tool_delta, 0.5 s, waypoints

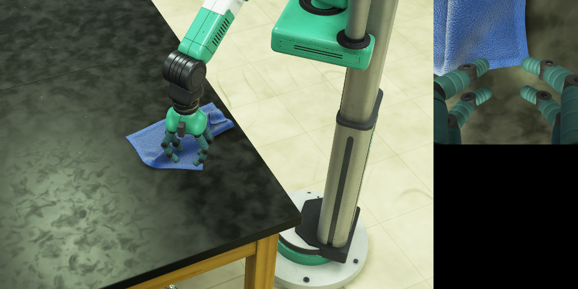R -72 1071 1083, 0 100 0, 98 0 -22, 34, tips 18 -25 146, 18 25 147, -18 25 147, -18 -25 147. Camera 2038, 0 69 72, 100 0 0

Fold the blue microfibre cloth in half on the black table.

R522497521500500484501t500499501i500501500m500500500r500500500
